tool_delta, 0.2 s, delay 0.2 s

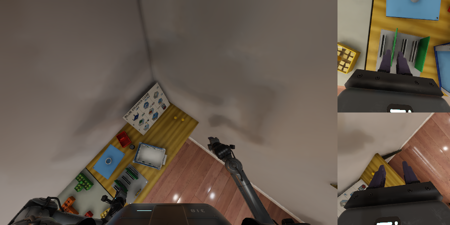R 311 847 100, 9 93 36, 26 33 -91, 48. L -344 942 -223, -34 90 26, 62 0 79, 20. Base. Head 0 69. Camera 1846, 0 93 36, 100 0 0

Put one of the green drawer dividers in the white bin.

R500500500 L501500516500500500500 B500500500
